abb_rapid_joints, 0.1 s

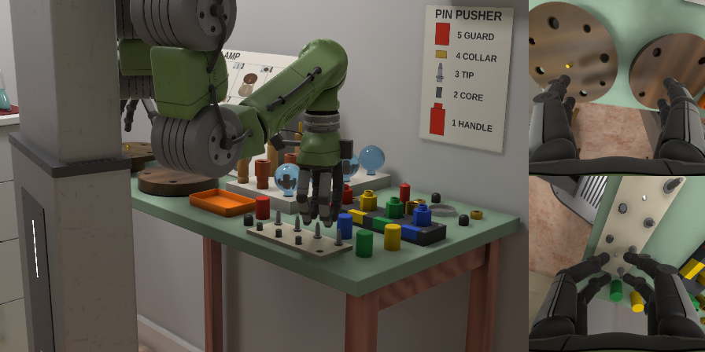R joints -22 -41 35 115 125 141 108, 276 -120 61, 1 -1 -100, 78 62 0, 18, tips 18 -17 146, 18 17 146, -18 17 146, -18 -17 147. L joints 69 -35 67 81 59 -147 100, 195 494 109, 0 0 -100, 34 -94 0, 126, tips 18 74 147, 18 -74 147, -18 -74 147, -18 74 147. Torso joints 755. Base. Camera -422 -1125 448, 49 84 -25, 86 -50 0
T_ROB_R: MoveAbsJ [-21.8,-40.8,35.4,115.2,124.8,141.2,108.2], vmax, fine, tool0;
T_ROB_R: g_MoveTo 18.1;
T_ROB_R: Set_thumb [18.4,-16.9,146.4];
T_ROB_R: Set_index [18.4,17.3,146.2];
T_ROB_R: Set_middle [-18.4,16.5,146.4];
T_ROB_R: Set_ring [-18.4,-16.8,146.7];
T_ROB_L: MoveAbsJ [68.7,-35.3,66.7,80.8,59.1,-146.7,100.4], vmax, fine, tool0;
T_ROB_L: g_MoveTo 126.1;
T_ROB_L: Set_thumb [18.4,74.0,146.6];
T_ROB_L: Set_index [18.4,-74.1,146.5];
T_ROB_L: Set_middle [-18.4,-74.1,146.5];
T_ROB_L: Set_ring [-18.4,74.1,146.5];
Set_torso [755.0];
Set_base [0.0,0.0,0.0];

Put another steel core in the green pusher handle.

T_ROB_R: MoveAbsJ [-24.8,-40.1,27.8,117.9,130.5,133.8,118.1], vmax, fine, tool0;
T_ROB_R: g_MoveTo 18.5;
T_ROB_R: Set_thumb [18.4,-16.8,146.4];
T_ROB_R: Set_index [18.4,18.1,146.1];
T_ROB_R: Set_middle [-18.4,16.7,146.5];
T_ROB_R: Set_ring [-18.4,-16.5,146.5];
